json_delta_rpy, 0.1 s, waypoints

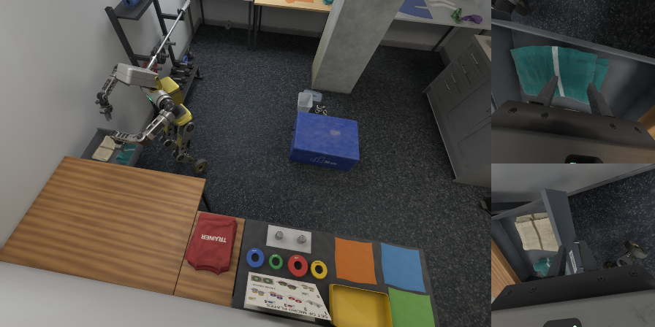R 440 -352 851, 33 19 -93, -72 -58 -38, 26. L 483 -2 796, 3 -7 -100, 79 61 -2, 56. Base. Camera 424 1405 2361, -34 -34 -87, -74 68 2

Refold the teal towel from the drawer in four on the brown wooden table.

{"right": {"position": {"x": 0.2, "y": 0.5, "z": -0.3}}, "left": {"position": {"x": 26.3, "y": 23.3, "z": -29.2}, "rotation": {"roll": 0.0, "pitch": 0.1, "yaw": 0.0}}}
